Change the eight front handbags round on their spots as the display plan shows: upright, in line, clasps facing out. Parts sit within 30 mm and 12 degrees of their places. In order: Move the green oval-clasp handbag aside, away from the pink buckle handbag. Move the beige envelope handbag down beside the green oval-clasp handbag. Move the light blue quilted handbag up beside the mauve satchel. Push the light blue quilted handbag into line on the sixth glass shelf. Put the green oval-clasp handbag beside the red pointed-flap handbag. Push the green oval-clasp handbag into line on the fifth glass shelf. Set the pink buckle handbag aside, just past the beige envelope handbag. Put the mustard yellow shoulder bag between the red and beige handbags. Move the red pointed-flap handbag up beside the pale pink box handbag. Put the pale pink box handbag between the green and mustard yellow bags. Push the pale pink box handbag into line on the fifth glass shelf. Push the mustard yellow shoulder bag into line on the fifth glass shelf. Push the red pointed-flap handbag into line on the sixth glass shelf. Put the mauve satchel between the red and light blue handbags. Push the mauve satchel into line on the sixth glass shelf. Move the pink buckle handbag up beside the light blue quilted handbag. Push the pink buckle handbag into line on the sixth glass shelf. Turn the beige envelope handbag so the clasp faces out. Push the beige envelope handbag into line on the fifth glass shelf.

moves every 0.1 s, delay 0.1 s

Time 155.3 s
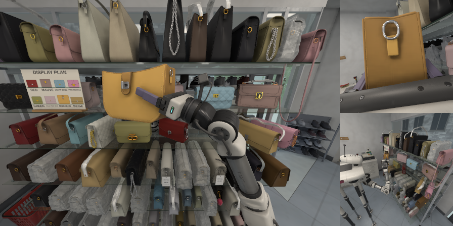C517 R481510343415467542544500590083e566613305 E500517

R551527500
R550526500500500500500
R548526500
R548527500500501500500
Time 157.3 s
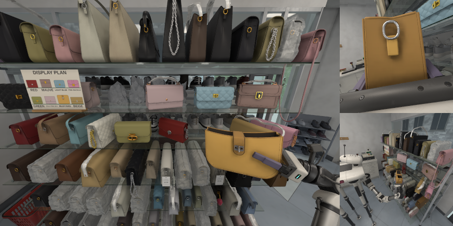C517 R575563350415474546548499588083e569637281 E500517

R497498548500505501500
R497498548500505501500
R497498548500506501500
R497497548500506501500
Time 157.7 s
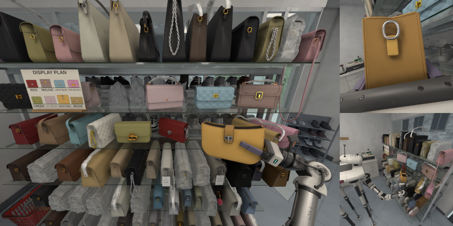C517 R575564372419474553555500584083e568631289 E500517

R497497548500506501500
R496498548501505501500
R491501543501504501500
R486504536499503500500
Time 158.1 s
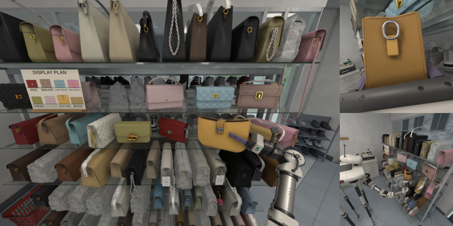C517 R573564391423473558561500579083e566625298 E500517

R488509522497501496500
R492514510494500493500
R498519503493500491500
R498522502492500490500
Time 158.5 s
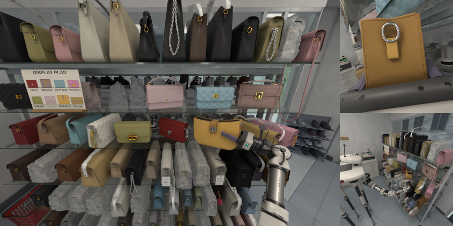C517 R570570398422484561562500579084e566623299 E500517

R499513501495500494500
R499507500
hold
R500506502496500500500
hold
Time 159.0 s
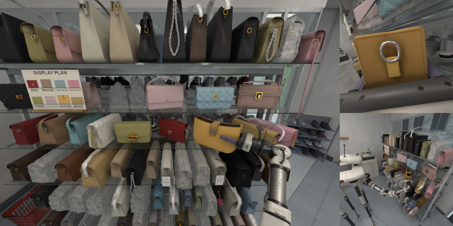C517 R570572397421490561562497579083e567622299 E500517

R500506502496500499527
hold
hold
hold
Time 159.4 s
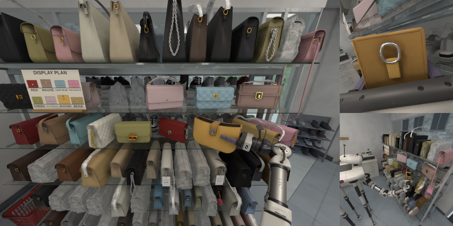C517 R570572397421491561562498579083e567621299 E500517

hold
hold
R502499497
R515500488e503498497
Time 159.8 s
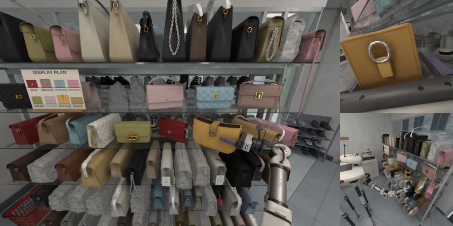C517 R570573398421493561562500579110e567621298 E500517

R529501477
R537501471
R537500469
R535500466
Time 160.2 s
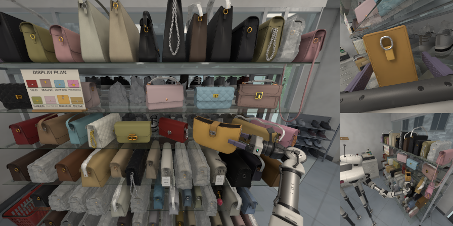C517 R582574388422493562562500579110e571618294 E500517

R533502462499500499500
R529504457498500498500
R526504452498500497500
R524504449498500497500
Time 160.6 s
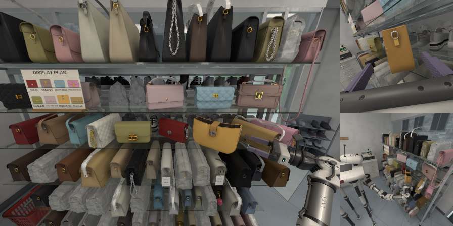C517 R595575372421495562562500579110e577617284 E500517

R522504452498500497500
R514503469498500498500
hold
hold
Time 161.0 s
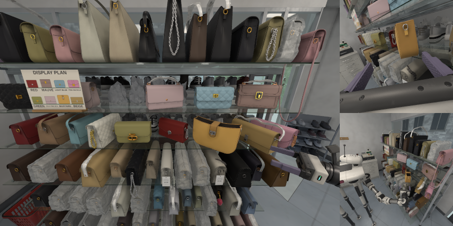C517 R603576356422499562562500578110e579618277 E500517

hold
R500500500
hold
B500502500
